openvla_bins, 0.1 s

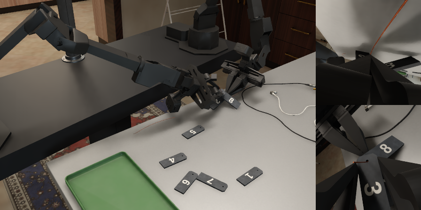R 187 -41 953, 74 17 65, 33 76 -57, 24. L 223 -35 990, -62 76 -21, 69 40 -60, 0. Camera 535, 0 -84 -54

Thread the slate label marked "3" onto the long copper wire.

128 128 128 128 128 127 55 128 128 128 128 128 128 0
